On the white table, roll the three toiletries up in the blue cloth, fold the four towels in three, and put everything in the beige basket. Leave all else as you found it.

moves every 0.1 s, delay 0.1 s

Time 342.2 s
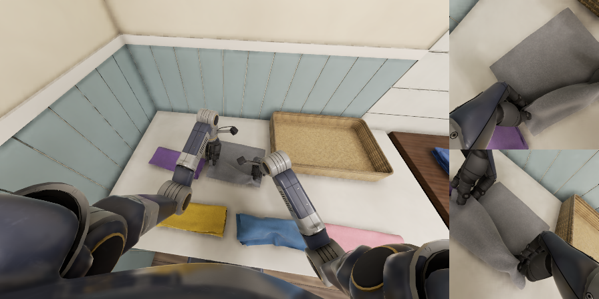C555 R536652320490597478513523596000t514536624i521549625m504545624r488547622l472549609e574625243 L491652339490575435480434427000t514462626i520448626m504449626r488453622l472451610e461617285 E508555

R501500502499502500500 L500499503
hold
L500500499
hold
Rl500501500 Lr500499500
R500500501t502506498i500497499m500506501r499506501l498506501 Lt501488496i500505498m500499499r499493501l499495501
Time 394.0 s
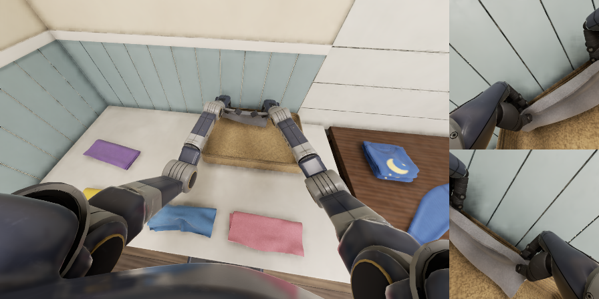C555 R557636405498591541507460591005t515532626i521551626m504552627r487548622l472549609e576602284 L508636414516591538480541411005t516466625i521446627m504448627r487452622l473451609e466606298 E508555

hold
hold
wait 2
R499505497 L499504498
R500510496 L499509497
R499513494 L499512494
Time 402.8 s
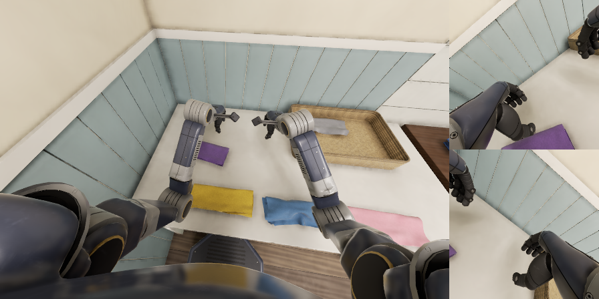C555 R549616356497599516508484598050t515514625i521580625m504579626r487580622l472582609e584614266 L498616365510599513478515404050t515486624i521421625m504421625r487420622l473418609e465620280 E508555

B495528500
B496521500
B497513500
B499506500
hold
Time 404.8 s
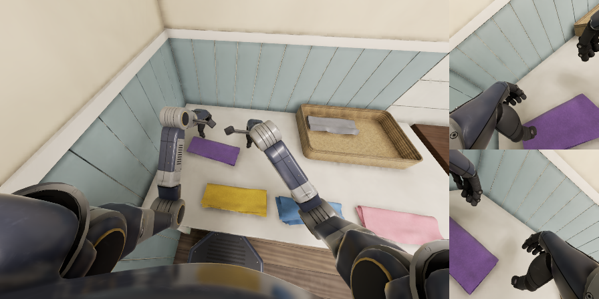C555 R528622349497599516514485598062t515508625i521585625m504585626r487586622l472588609e573617267 L481621363510599512473515405062t515491624i521415625m504415625r487414622l473412609e456623274 E508555

R484510492500501500500 L485510496500502500500
R484510493500502500500 L486510496
R485510493500502500500e496500502 L487510497500501500500
R486511493500502500500 L487512496499502500500
R487511494 L488512496
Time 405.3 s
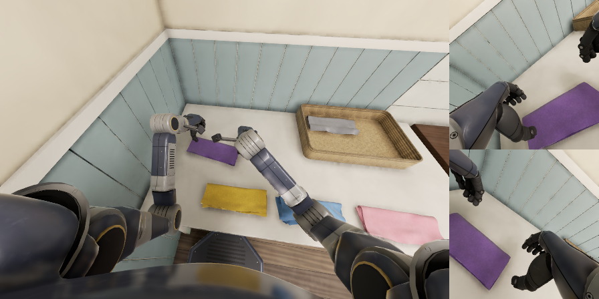C555 R519628346498599516518485597062t515508625i521585625m504585626r487586622l472588609e569618267 L472628362511599511469514406062t515491624i521415625m504415625r487414622l473412609e454625269 E508555

R488512494499501500500 L489511496500501500500
R489512494499502500500 L490512496500502500500
R489513494 L490513496
R490514494 L490514495
R491517494 L491516494
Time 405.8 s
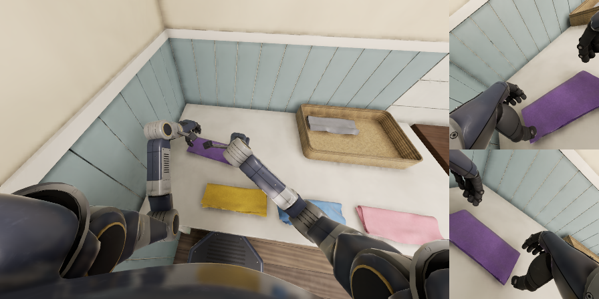C555 R512636343498599514520486597062t515508625i521585625m504585626r487586622l472588609e566619265 L466636360511599511467514407062t515491624i521415625m504415625r487414622l473412609e452626264 E508555

R491518494 L491518494
R492520495 L492520495
R495520497 L494521496
R498520499 L497520498
R500520500 L500519501
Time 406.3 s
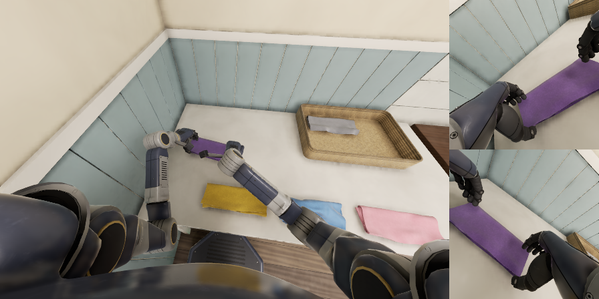C555 R508646341498599514520486597062t515508625i521585625m504585626r487586622l472588609e564621262 L462646358511599511467514407062t515491624i521415625m504415625r487414622l473412609e452627259 E508555

R500518501 L501518502
R501516501 L501516501
R501512500 L501512499
R501508499 L500508499
R500504499 L500504499
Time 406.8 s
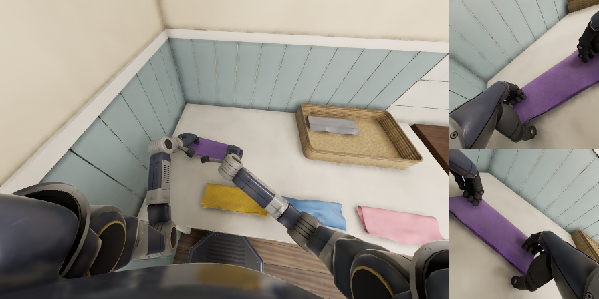C555 R509655342498599514520486597062t515508625i521585625m504585626r487586622l472588609e564623258 L463655359511599511467514407062t515491624i521415625m504415625r487414622l473412609e452627256 E508555

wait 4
Rm501500500
R501501499 L501500500
hold
L501500499
hold
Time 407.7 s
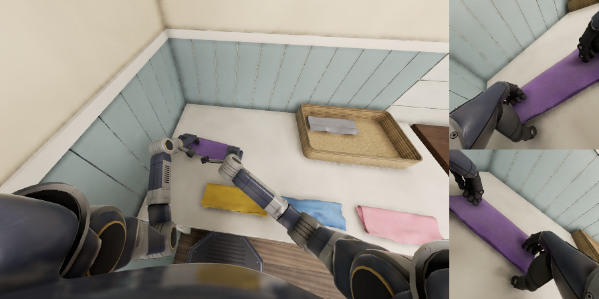C555 R509655342498599515520486597062t515508625i521585625m504585625r487586622l472588609e564623258 L463656359511599511467514407062t515491624i521415625m504415625r487414622l473412609e452627256 E508555

hold
R500501500 Lm501500500
R501501500500500501500m500500499 L501501500
L502503500
R501502500 L502503500
hold
Rm499500501 Li500499500
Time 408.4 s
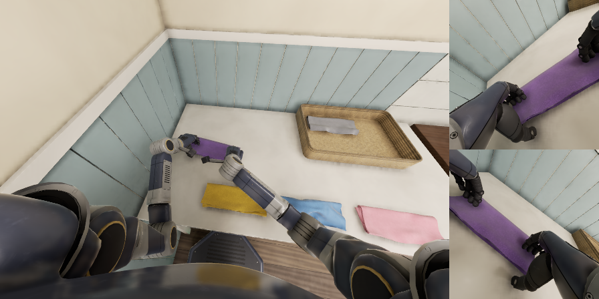C555 R509656343497599515520486597062t515508625i521585625m504585624r487586622l472588609e564623259 L463656360511599511467514407062t514492624i521415625m504415625r487414622l473412609e452627257 E508555

Rt499501499 Lt501499500
L501504499m500499500
Li499499500
Rt500506500i500496500m500496500r500496500l500495500 Lt501495500i500504500m500504500r500504500l500505500
R500501499501500500500t500507501i500495500m500495500r500495500l500494500 L501503499501501500500t501494500i500505500m500505500r500505500l500506500
R500501499502500500500i500495500m500495500r500495500l500495500 L501503499502501499500i500505500r500505500l499505500
R500502499502500500500t500504500i500495500m500495500r500495500l500495500 L500503499503500499500t501494500i500505500m500505500r500505500l499506500
R500502499502501499500t500504500i500495500m500495500r500495500l500494500 Lt500494500i500505500m500505500r500505500l500506500
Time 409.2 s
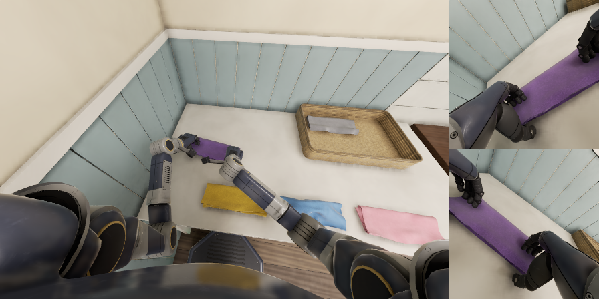C555 R509656343497599516520484597054t515513624i521581625m504581625r487582622l472582609e564623258 L463656360511599512466515407057t515490624i521419625m504418625r487418622l473418609e452627256 E508555

R500503499502501499500t500504500i500495500m500495500r500495500l500494500 L500504499502500499500i500505500m500505500r500505500l500506500
R500503500502500499500t500504500i500495500m500495500r500495500l500494500 L501504499503500499500t500495500i500505500m500505500r500505500l500506500
R501503499503500500500t500505500i500495500m500495500r500495500l500494500 L500504498503500499500t500495500i500505500m500505500r500505500l500506500
R501503499503500500500i500495500m500495500r500495500l500495500 L500505499502500499500t500494500i500505500m500505500r500505500l500505500
R500504500502500499500t500505500i500495500m500495500r500495500l500495500 L500505500502500499500i500505500m500505500r500506500l500505500
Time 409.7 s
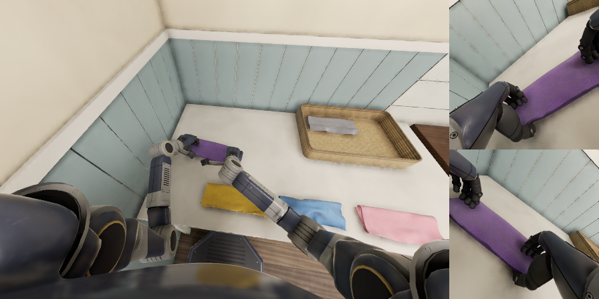C555 R509655343498598520520480596044t515515624i521574625m504575625r487574622l472572609e564624257 L463656360513598516467520408047t515487624i521426625m504425625r487426622l472428609e452628254 E508555

R500504501503500499500t500505500i500495500m500495500r500494500l500495500 L501505500503500499500t500494500i500505500m500505500r500506500l500505500
R501504500503500499500t500505500i500495500m500495500r500494500l500495500 L500505499503500499500i500505500m500505500r500506500l500505500
R501504500502500499500t500506500i500495500m500495500r500494500l500495500 L500505499502500499500t500494500i500505500m500505500r500506500l500505500
R501504501503501499500t500506500i500494500m500495500r500494500l500495500 L500505500502500499500i500506500m500505500r500506500l500505500
R501503500503501499500t500506500i500494500m500495500r500494500l500495500 L500505500503500499500t500494501i500506500m500505500r500506500l500505500
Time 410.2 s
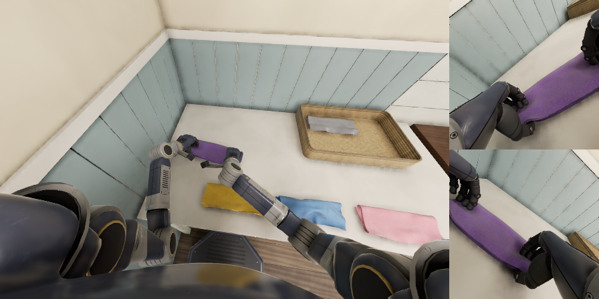C555 R509655343499597525520476595031t515520624i521566626m504567625r487565622l472564609e564624255 L463655360514597520467524409034t515482624i521433626m504433625r487435622l472436609e452628252 E508555

R500504499502500499500t500506500i500494500m500495500r500494499l501495500 L500505499503500499500t500495501i500506500m500505500r500506499l500505500
R500504500502500499500t500506500i500493500m500494500r500494499l501495500 L500505499502500499500t500494500i500507500m500505500r500507499l500505500
Rt500507500i500493500m500494500r500494500l500495500 L500505499t500492500i500507500m500506500r500506500l500505500
Rt499507500i500491499m500494500r500495500l500495500 Lt500492499i500508499m500506499r500505500l500505500
R501503500500500500500t499507500i500491499m500494500r500494500l500495500 Lt499492500i500509499m500507499r500506500l500505500
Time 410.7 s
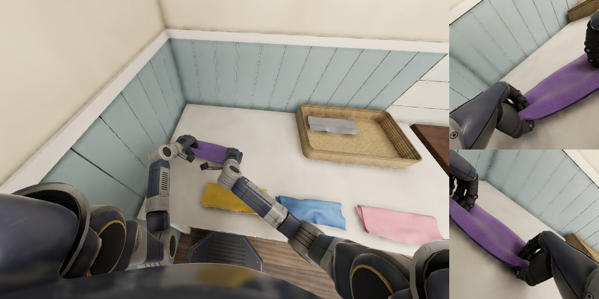C555 R509655343500596528520472594018t516526625i521559626m504561626r487558622l472556609e564625254 L463655360516596523467527410024t516478625i521440627m504438626r487443622l472443609e452628251 E508555

R501504499t499507499i500491498m500493499r500493499l500495500 Lt499497499i500509498m500507499r500506500l500505500
Rt499509499i500491498m500493499r500493499l500496500 Li499503498r500506500l500505500
Rt499507498i500494498m500497498r501493499 L500505498500500500500i499502499m500507499r500506499
Rt499512497i499492497m500497498 Lt499495500i499503499m500502499r501503499l501500500
Rt500516496i499490497m501495498 Lt500490499i500506499m500503498l500499500
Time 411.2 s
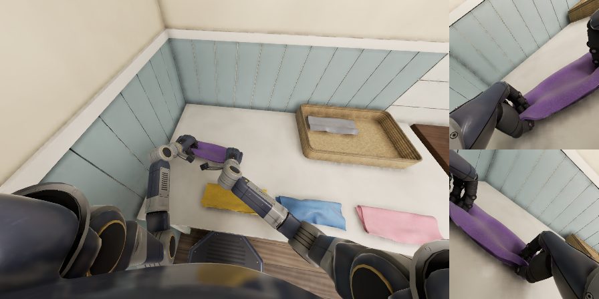C555 R509655343500596529519472594010t516529626i522553626m504556626r487551623l472550609e564625253 L463655360516596524467528410019t516478624i521444626m504443627r487450623l472451609e452628250 E508555

Lt500485497i500509497m500504497
Lt500484497i499510497m500506498r500502499l500501500
hold
Rt499515496
Li500510497m501506498
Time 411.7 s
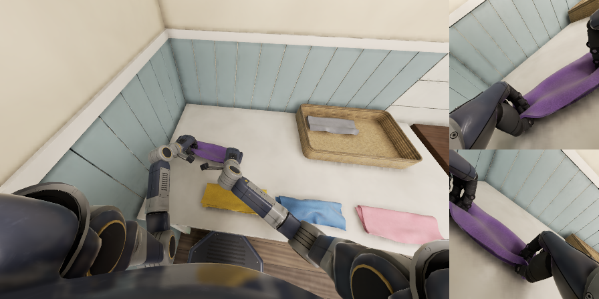C555 R509655343500596529519472594008t517531625i522553626m504555626r487550623l472549609e564625253 L463655360516596524467528410013t517473625i521446626m504444626r487451622l473451609e452628250 E508555

Lt499487497
hold
Lt499487497m500506498
hold
R500503499t499517495i498489496m500495498 L500505498t499485496i498510496m500507497
R500497499t500519494i498488495r501496498 L500499499t499483496i498512496m500508497
R501489500 L500491500499499500500
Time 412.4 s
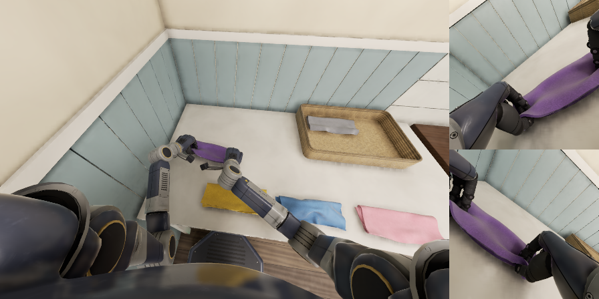C555 R509655343501596529519472594007t517531625i522552626m504554625r487550623l472549609e564625253 L463655360516596524467528410011t517472625i521447626m504445627r487451622l473451609e452628250 E508555

R501481502499500500500t500519494 L500482502499499500500t499483496
R502475504500499500500m500496498 L501475503499499500500t499482495i499512495m501508497
R505474507500498500500 L503473504500498500500
R508474510500498500500 L506475505500497500500
R510476512500498500500 L508476506i499513495
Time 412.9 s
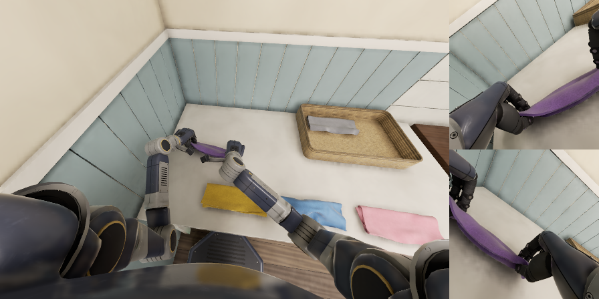C555 R510644345500596528518473595006t517532625i522552626m504553625r488549622l472549609e564623257 L464644362515596523470527409009t517471625i521448626m504447627r487452621l473451609e452628254 E508555

R512478512500498500500 L509477506500498500500
R513478512500498500500 L509478505
R513479510500498500500 L510479504500498500500
R515480509500498500500e509493510 L512480504500498500500
R516481508 L513480504501498500500
